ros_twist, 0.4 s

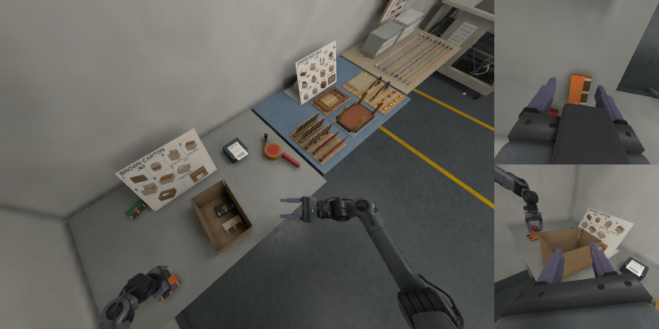R 389 -144 309, 8 98 -16, 94 -2 34, 50. L 136 342 98, 4 -5 -100, -76 -65 0, 76. Base. Head 0 63. Camera 223 0 1019, 45 0 -89, 0 -100 0

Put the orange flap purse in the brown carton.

right_twist: {linear: {x: 0.000, y: 0.000, z: 0.000}, angular: {x: 0.00, y: 0.00, z: 0.00}}
right_gripper: {position: 0.050}
left_twist: {linear: {x: -0.106, y: 0.061, z: -0.072}, angular: {x: 0.12, y: 0.08, z: 0.13}}
left_gripper: {position: 0.076}
cmd_vel: {linear: {x: 0.000, y: 0.000}, angular: {z: 0.000}}
head: {pan: 0.00, tilt: 0.00}
